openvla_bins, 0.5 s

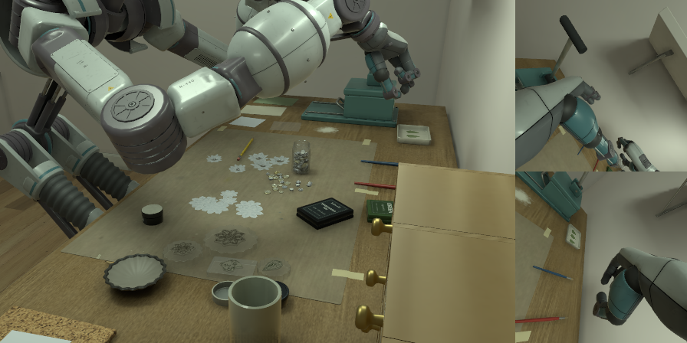R 315 -163 1015, 42 90 12, 66 -39 64, 9, tips 24 37 134, 26 79 135, 8 54 93. L 200 -443 1251, 38 54 -76, -87 -7 -48, 119, tips 21 13 152, 30 -130 154, 6 -130 154. Camera 451, 0 -92 -39

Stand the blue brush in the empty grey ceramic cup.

158 165 206 140 64 118 18 128 128 128 128 128 128 128 128 128 128 128 128 128 128 128 255 128 128 128 128 128 128 128 128 128
